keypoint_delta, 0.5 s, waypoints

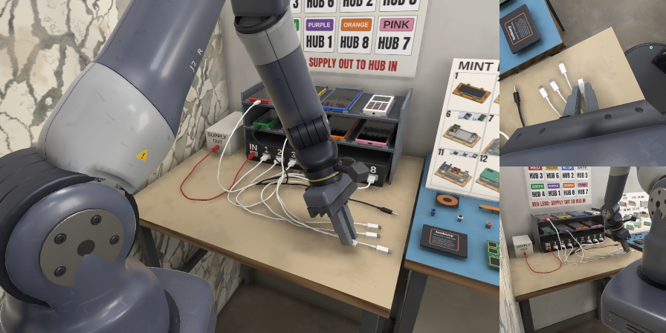R 160 437 488, 33 91 -26, -61 -1 -79, 11. Base. Camera 471, -3 49 87, 100 7 0

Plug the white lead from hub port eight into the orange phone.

R492461514504500525529500535 B500500500
